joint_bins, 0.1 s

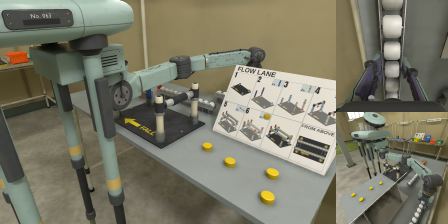R joints -4 94 85 47 -90 -96 49, 871 -232 38, 0 0 -100, -100 4 0, 33. Torso joints 601. Base. Camera -176 -671 485, 65 63 -42, 69 -72 -2

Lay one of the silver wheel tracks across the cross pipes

128 130 127 127 128 126 128 1 128 128 128 128
